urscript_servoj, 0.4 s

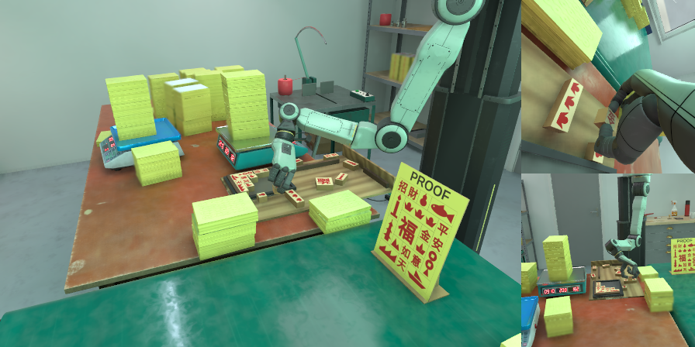R joints 51 12 93 45 -99 -113, 494 -272 848, 37 -15 -92, 43 90 2, 13, tips 23 34 128, 24 78 131, 8 54 76, -13 51 67. Torso joints 689. Base. Camera 1111 614 1439, -48 -76 -44, -83 55 -4
servoj([0.8824, 0.2097, 1.6173, 0.7813, -1.7315, -1.9768])
rq_move(227)
set_thumb([0.023, 0.034, 0.128])
set_index([0.024, 0.078, 0.131])
set_middle([0.008, 0.054, 0.076])
set_ring([-0.013, 0.051, 0.067])
set_torso([0.689])
set_base([0.000, 0.000, 0.0000])

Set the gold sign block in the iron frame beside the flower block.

servoj([0.9907, 0.1218, 1.6970, 0.7515, -1.4448, -1.6659])
rq_move(255)
set_thumb([0.023, 0.042, 0.125])
set_index([0.025, 0.068, 0.127])
